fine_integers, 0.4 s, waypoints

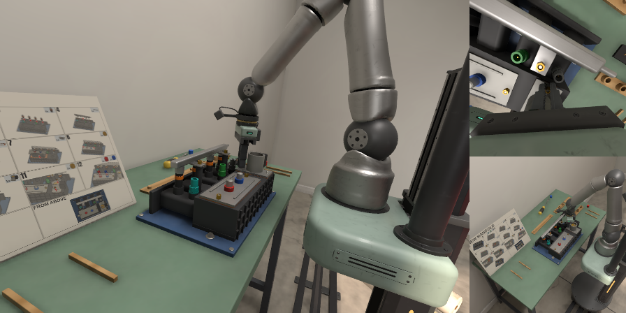R 370 -8 106, 0 0 -100, 53 -85 0, 9. Base. Camera 135 655 311, 35 -90 -26, -91 -39 12
36979,-839,10622,-30188,-8650,-3,905,0,0,0

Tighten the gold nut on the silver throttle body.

36998,-1073,10617,-31275,2856,-20,7,-1,-6,0
